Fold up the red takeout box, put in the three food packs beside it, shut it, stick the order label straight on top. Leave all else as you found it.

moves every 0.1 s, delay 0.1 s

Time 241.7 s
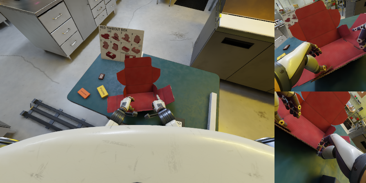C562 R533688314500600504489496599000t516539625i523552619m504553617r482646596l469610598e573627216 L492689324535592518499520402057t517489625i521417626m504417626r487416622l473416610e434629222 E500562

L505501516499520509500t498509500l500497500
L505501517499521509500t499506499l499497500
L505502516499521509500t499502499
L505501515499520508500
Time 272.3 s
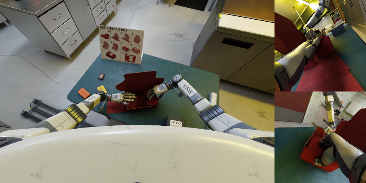C562 R532684334472594480406469484059t515511624i521583625m504588625r488584621l473586609e587616280 L480699329561578491421561493028t556396574i527359600m504347602r482355597l461378587e425619281 E500562

R502514501500500499500t500499500i500500501m500501500r500501500l500496500 Lt498500501l498499497
R502512501t501506500i500497500m500499500r500499500 Lt500500501l499499497
R502510501501500498500r500499500 Li500497496l499498496
R501508501501499496500t500507500i500496500m500496500r500499500l500498500 Lt499500501l499498495
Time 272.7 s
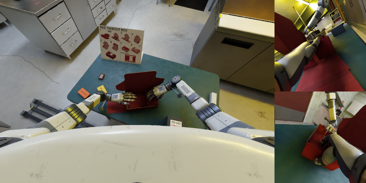C562 R533689334472594480406469483055t515514624i521580626m504587625r488583621l473581609e584616282 L479699329561578491421561493028t554396574i527359600m504347602r482355597l460378586e425619281 E500562

R501507501501499493500t500505500i500496500m500496500r500499500l500497500 Lt499500500l498497494
R501507501501499492500t500504500i500495500l500497500 Lt500501500l498497494
R502507501502499491500t500504500m500497500l500497500 Ll498497494
R502506501502499492500t500504500i500496500m500497500l500497500 Lt500500501l499497493
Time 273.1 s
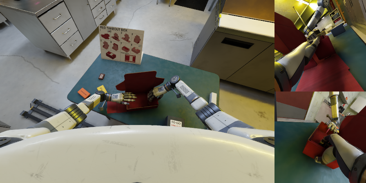C562 R534691334479596481405476482044t516520624i521576625m504582625r488581621l473578609e584616282 L479699329561578491421561493028t554396574i526359600m504347602r482355597l459375583e425619281 E500562

R502506501502499492500t499504500i500496500m500497500r500499500l500497500e505497501 Ll499498494
R502506501502499492500t500505499m500497499l500497500 Lt500500501l499498494
R502505501502499491500t500506499i500495500m500496500l500497500 Ll499499495
R503505501502499493500t500506498i500495499m500496499r500499500l500497500 Lt500501501l500501499
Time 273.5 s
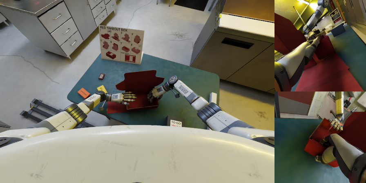C562 R535693334489598483403486480036t515524624i521573625m504579625r488580621l473575609e585615283 L479699329561578490421561492028t555396574i526359600m504347602r482355597l459373578e426619281 E500562

R503503501t500506499i500494499m500496500 Ll500501502
R505502501500500501500t500507499i499494499m500496499r500499500l500497500 Ll501502504
R505500502499501505500t500506499i499494499r500499500l500498500 Lt500501502l501502504
R506500502498502507500t500507499i499493499m500497500r500498500l500498500 Lt499501502l501502504
